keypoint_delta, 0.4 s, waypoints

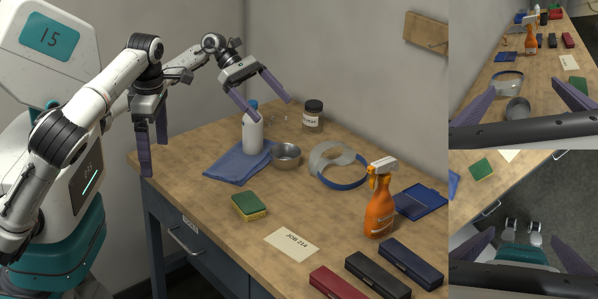R -176 797 1272, 0 100 0, -17 0 -99, 128. L 114 898 1674, 63 54 -55, -67 3 -74, 128. Camera 1981, -1 53 85, 100 2 0

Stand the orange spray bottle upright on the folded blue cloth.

R500500500500500500500500500 L539477416533492506506488528
